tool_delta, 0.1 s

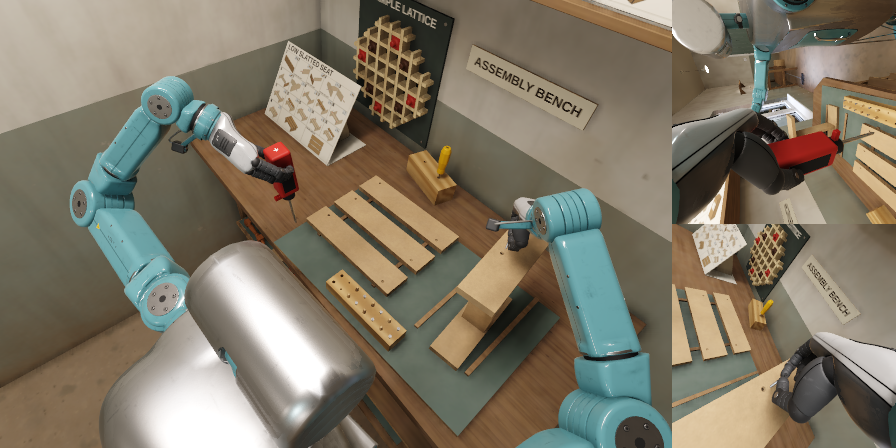R 342 610 467, 0 100 0, 32 0 95, 0, tips 17 40 106, 19 56 108, 7 44 67. L -111 507 576, 68 61 40, -50 0 86, 36, tips 17 -21 124, 23 -72 126, 7 -72 125. Base. Camera 959, 0 77 64, 100 0 0

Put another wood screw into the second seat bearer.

R500499503497502500500t500502499i500498499m500500500 L500500499500500500485t503464487i498520494m499519493 B500500500
